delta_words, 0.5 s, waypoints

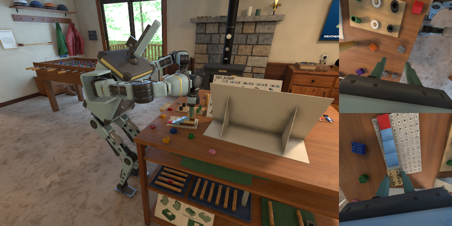R 133 456 942, 1 100 1, 24 -1 97, 31. L 107 392 1330, 0 100 0, -92 0 38, 50. Base. Camera 540, 0 43 90, 100 0 0

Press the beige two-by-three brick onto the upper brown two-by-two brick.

R down 2 tipleft 1 open 20 L right 1 near 1 tipaway 0 B500500500
